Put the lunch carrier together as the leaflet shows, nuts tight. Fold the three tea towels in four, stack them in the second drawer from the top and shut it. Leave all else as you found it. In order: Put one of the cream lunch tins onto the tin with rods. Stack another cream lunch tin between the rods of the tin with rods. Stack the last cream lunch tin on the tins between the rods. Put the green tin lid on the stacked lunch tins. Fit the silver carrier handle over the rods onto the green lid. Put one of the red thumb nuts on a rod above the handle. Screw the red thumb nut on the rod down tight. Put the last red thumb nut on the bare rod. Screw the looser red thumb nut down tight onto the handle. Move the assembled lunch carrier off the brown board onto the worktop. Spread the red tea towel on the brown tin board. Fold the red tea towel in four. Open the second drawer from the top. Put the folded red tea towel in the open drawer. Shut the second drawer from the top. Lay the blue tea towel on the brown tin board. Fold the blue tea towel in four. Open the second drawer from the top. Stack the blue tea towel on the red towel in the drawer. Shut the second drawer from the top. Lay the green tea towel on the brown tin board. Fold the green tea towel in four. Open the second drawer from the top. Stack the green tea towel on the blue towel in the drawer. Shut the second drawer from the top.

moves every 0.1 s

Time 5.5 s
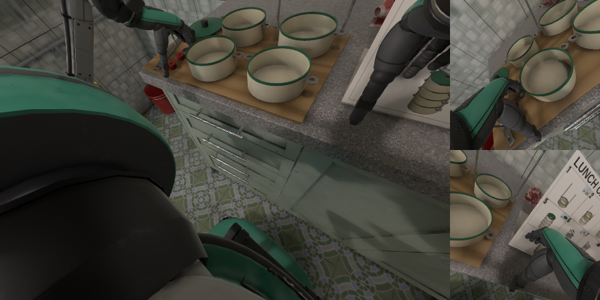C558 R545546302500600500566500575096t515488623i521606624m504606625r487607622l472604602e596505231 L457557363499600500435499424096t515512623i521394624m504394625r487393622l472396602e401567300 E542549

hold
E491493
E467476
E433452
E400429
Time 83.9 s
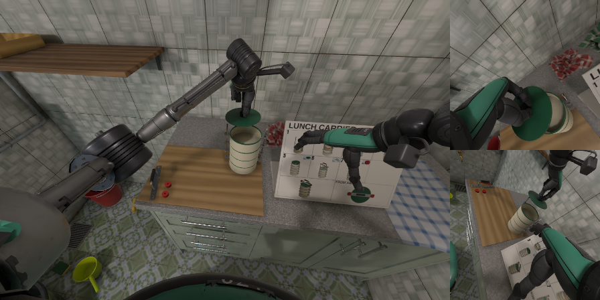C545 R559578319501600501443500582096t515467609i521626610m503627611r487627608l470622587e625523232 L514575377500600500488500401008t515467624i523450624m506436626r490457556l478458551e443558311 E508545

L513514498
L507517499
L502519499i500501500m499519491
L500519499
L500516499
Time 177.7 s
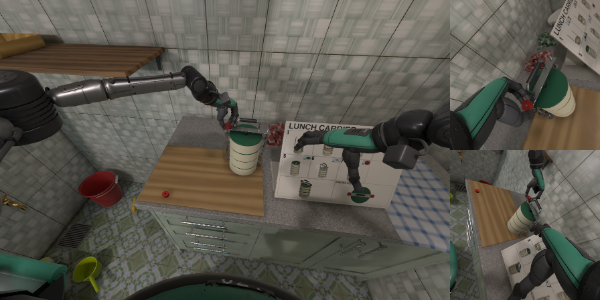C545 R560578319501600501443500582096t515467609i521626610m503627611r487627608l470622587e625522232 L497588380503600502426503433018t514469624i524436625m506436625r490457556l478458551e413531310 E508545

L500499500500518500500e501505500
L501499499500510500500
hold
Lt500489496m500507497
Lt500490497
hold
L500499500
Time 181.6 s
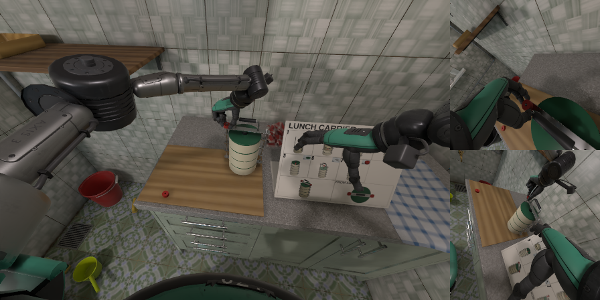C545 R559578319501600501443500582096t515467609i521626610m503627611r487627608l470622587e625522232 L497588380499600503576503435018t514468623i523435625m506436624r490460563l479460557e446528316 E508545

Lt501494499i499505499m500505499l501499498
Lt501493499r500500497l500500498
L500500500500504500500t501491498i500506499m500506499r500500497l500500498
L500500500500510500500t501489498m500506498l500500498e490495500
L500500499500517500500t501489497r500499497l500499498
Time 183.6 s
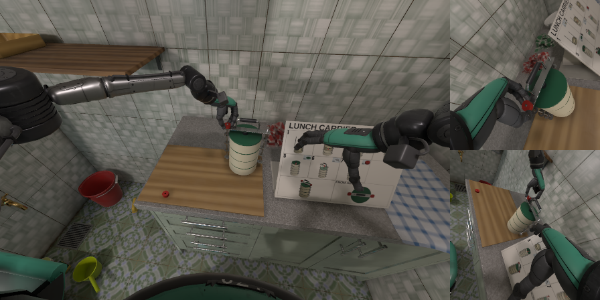C545 R560578319501600500443500582096t515467609i521626610m503627611r487627608l470622587e625522232 L497588380503600501424503436017t513469624i523436625m505438625r490458556l478458551e413530310 E508545

L501500499500514500500
L501499499
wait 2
Lt501492498i500504499m500504499
Lt501500500i500500501m500501500
Lt500501500i500499500m500499500
Lt500501500i500498500m500498500
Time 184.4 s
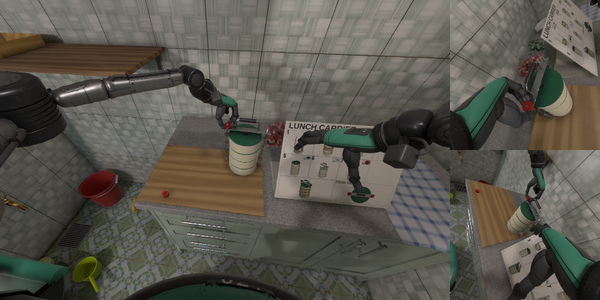C545 R560578319501600500443500582096t515467609i521626610m503627611r487627608l470622587e625522232 L497588380503600501418503442020t513471624i523436626m505437625r490458556l478458551e414532310 E508545

Lt500501500i500497500m500497500
Lt500502500i500497500m500497500
Lt501502500m500497500
L500500500
hold
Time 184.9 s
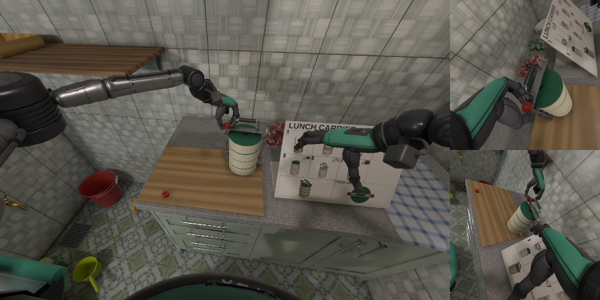C545 R559578319501600501443500582096t515467609i521626610m503627611r487627608l470622587e625522232 L497588380503600501418503442026t514474624i523432625m505433625r490458556l478458551e414532310 E508545

Lt501501500m500499500r500502503l500500502
L500500500500497500500m501499500r500502506l501502505
L500500500500490500500t501501500i500499500m501499500l500502503
L499500500500481500500l501502505e499486499
L499500500500472500500r500500502l500500503
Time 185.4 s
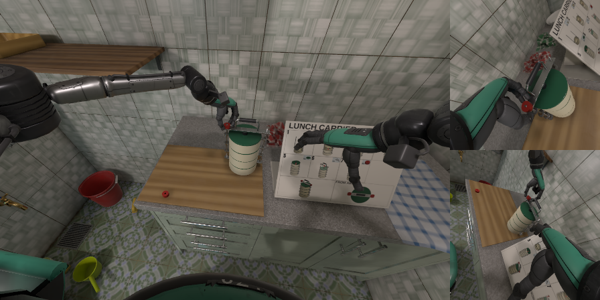C545 R559578319501600500443500582096t515467609i521626610m503627611r487627608l470622587e625522232 L497588380503600502432503427028t515475624i523432625m506432625r490460562l478460556e413529310 E508545

L500500499500467500500r500500502
L501499499500465501500r500500502l500500502
L501499500500465501500r500500502
L501500501499465500500r500500502
L501501501499465500500r500500502e524494507
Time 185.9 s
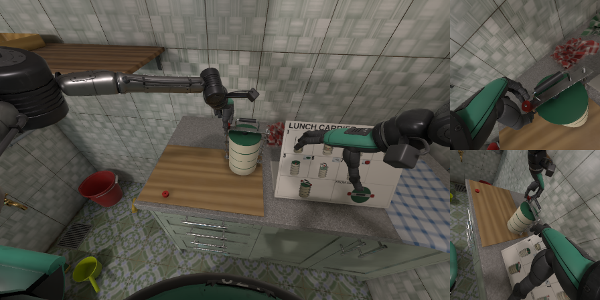C545 R559578319501600501443500582096t515467609i521626610m503627611r487627608l470622587e625522232 L497588380502600503482503402028t515475624i523431625m506432625r490460565l478460559e419524312 E508545

L500500501500464500500l501501501
L500499500500465501500
L501500500500465501500
L501500500500465501500
L501500500499465500500e537504504
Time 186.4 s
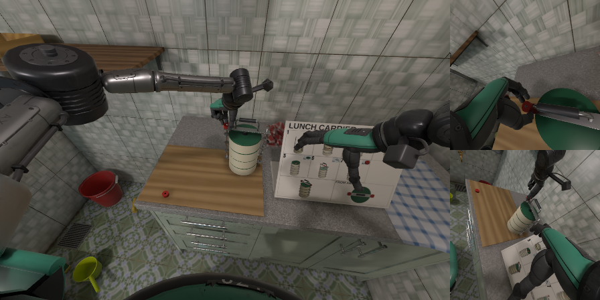C545 R559578319501600500443500582096t515467609i521626610m503627611r487627608l470622587e625522232 L497588380500600504552503414028t515475624i523431625m506432625r490460566l479461560e435525315 E508545

L500500500499469500500
L500500500500476500500
L500500500500485500500t500494500i500505500m500506500
Lt500495500i500510500m500511500
Lt501497499i500500499m500501499
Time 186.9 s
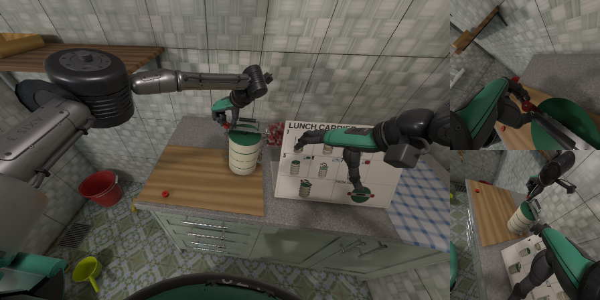C545 R559578319501600501443500582096t515467609i521626610m503627611r487627608l470622587e625522232 L497588380499600503575503434021t513473625i524437626m506437626r490460566l479461560e446526316 E508545

L500500500500500501500t502493498i500499499m500500498r500500498l500499498
Lt503486496i499500499m500502497r500500497l500500497
Lt503489497m500502498l501500497
Lt503493498i500501500m500502499r500500497l501500497
Lt503493498i500502499m500503499r500500497
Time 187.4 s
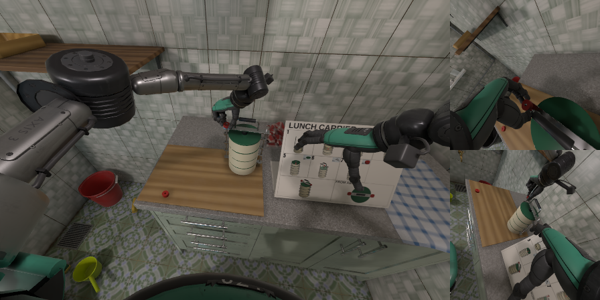C545 R559578319501600501443500582096t515467609i521626610m503627611r487627608l470622587e625522232 L497588380498600503575503434020t513470623i523435625m506435624r490460562l479461556e447526316 E508545

L499499500500503499500t503491498i500503499m500504499l500500498
L500499500500509499500t503489497i499504499m499505498r500500497l500500498
L500500500500517500500t503488497i499505499m499506498l500500498
L500500500500524500500t502491498i499504499m500504499r500500497l500499498e476493499
L500499499500529500500t501493498i500505499m500505499l500499498
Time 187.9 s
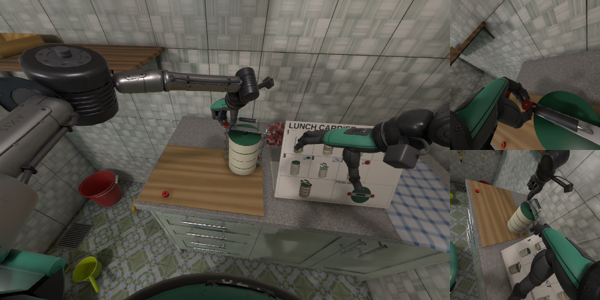C545 R559578319501600501443500582096t515467609i521626610m503627611r487627608l470622587e625522232 L497588380499600503553503415018t515468623i523434625m506436624r491460558l479460553e439525316 E508545

L500499499500531500500m500504499r499499498
L500500499500530500500t500493498l500499499e470496495
L501500499500530499500t499493498l500499499
L501500499500530499500t499492498i499506499m500505499r500498499
L501499498500530499500
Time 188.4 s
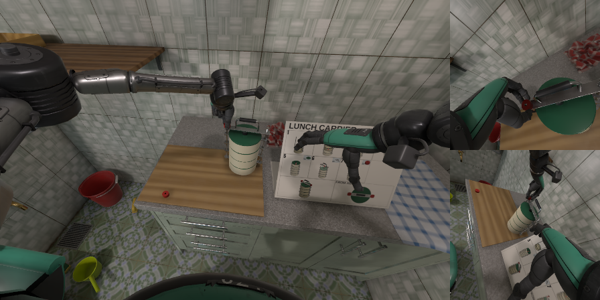C545 R560578319501600500443500582096t515467609i521626610m503627611r487627608l470622587e625522232 L497588380501600503499503400018t514469623i523435625m506436625r490459557l478459551e424524313 E508545

L501500498500531499500l500499499e477501493
L501500499500531500500r500499499
L500500499500530500500
L501500499500530499500t501490497m500505498
L501500500500530499500t501491498i500504499
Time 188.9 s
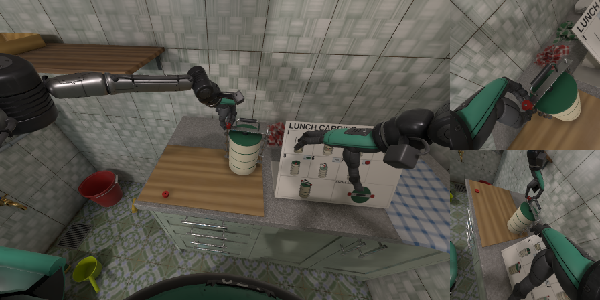C545 R560578319501600501443500582096t515467609i521626610m503627611r487627608l470622587e625522232 L497588380502600502451503413018t513469623i523436625m506436625r490457556l478458550e415526310 E508545

L500500500500530500500
L500500500501527500500m501504499
L501500500501522499500t500491498
L501500499500514500500e502505501
L501500499500506500500t500489497i499505499
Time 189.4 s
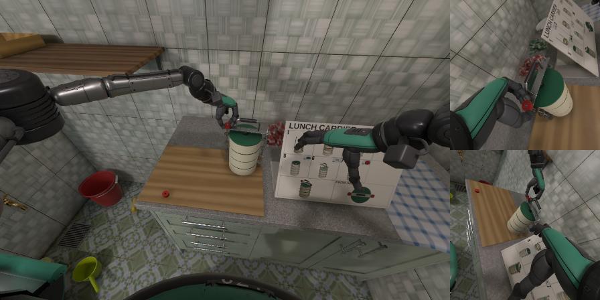C545 R560578319501600501443500582096t515467609i521626610m503627611r487627608l470622587e625522232 L497588380503600501418503442018t513470624i524436625m507436625r490457556l478458550e414531310 E508545

Lt501487496i499505498m499505498
Lt501485495i499506498m499506497
hold
Lt501493498i500503499m500503499
Lt500501500i500500501m501500500
Lt500501500i500499500m501499500
Lt500502500i500498500m501498500
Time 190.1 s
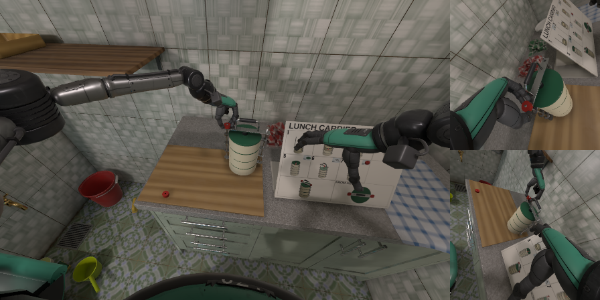C545 R560578319501600500443500582096t515467609i521626610m503627611r487627608l470622587e625522232 L497588380504600501418504443021t512472624i523436625m506436625r490457556l478458550e414531310 E508545

Lt501501500i500497500m500497500
Lt501501500i500497500m500497500
Lt501501500
Lt501501500
L500500500500496500500
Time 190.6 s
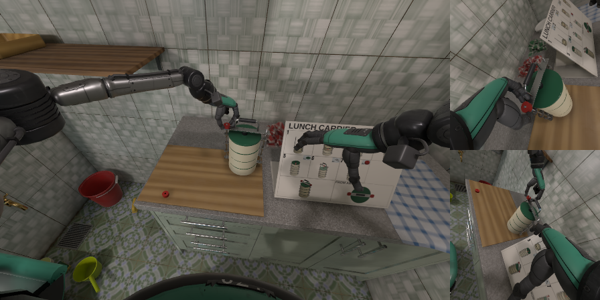C545 R559578319501600501443500582096t515467609i521626610m503627611r487627608l470622587e625522232 L497588380503600501419504442027t512474624i523433625m507432625r490457556l478458550e414531310 E508545

L500500500500489500500
L499500500500481501500
L499500500500472501500r500501502l500501501
L500499499500467500500t501501500i500499500m500499500r500502506l501502505e507484502
L501499500499465500500t502501500r500501504l500502504
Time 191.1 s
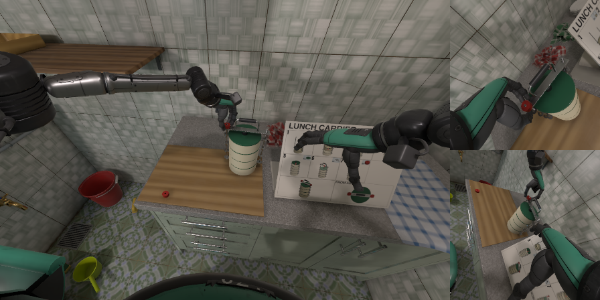C545 R559578319501600500443500582096t515467609i521626610m503627611r487627608l470622587e625522232 L497588380502600503452503412028t513475624i523432625m507432625r490459559l478460553e415525310 E508545

L501500500499465500500r500501503l501502506
L501500501500465500500r500501505
L500500500500465501500l501501504e524495507
L500500500500465501500r500500504
L500499500500465500500
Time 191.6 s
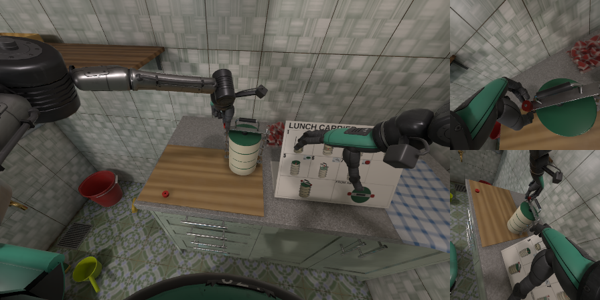C545 R559578319501600500443500582096t515467609i521626610m503627611r487627608l470622587e625522232 L497588380501600504515504401029t515475624i523432625m507431625r490460565l479461559e425522313 E508545

L501499501499465500500t500500501r500500501e533499506
L501500501499465501500
L501500500500465501500
L500501499500469500500
L500500500500476500500
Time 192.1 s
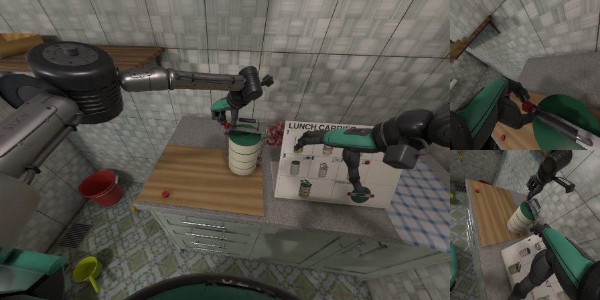C545 R559578319501600500443500582096t515467609i521626610m503627611r487627608l470622587e624522232 L497588380499600504569503428029t515475625i523432625m507431625r490460566l479461559e442524316 E508545

L500500500499485500500t500494500i500504501m500505501
Li500510501m500510501
L499499500500498500500t501498499i500508500m500508500
Lt502495499i500499499m500499499
L501500500t503491498m499498498r500500497l500500498
